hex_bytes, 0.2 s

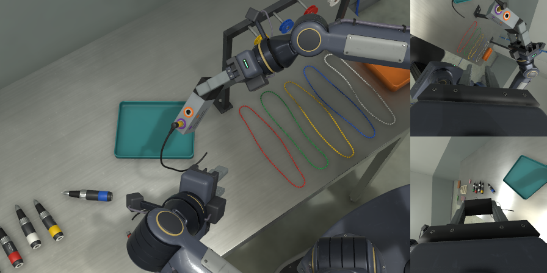R -4 866 552, -83 53 -18, 37 77 52, 55. L 12 844 342, 40 64 65, 15 -75 64, 30. Camera 2075, -1 89 46, 100 1 0

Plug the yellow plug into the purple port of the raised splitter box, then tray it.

85380A932895954AE39818407D37CA8027E476FBB3
